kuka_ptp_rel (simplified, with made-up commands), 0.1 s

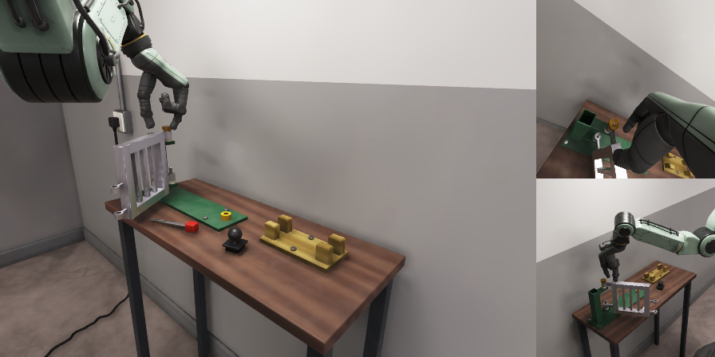R joints -50 28 88 -27 -102 58, 522 417 926, -13 4 -99, 95 -28 -14, 21, tips 19 28 149, 20 84 150, 8 53 90, -13 48 79. Torso joints 680. Camera 58 -261 1043, 76 57 -31, 61 -79 2

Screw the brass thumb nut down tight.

PTP_REL {A1 -1.64, A2 -0.35, A3 -1.13, A4 -3.25, A5 2.79, A6 1.79}
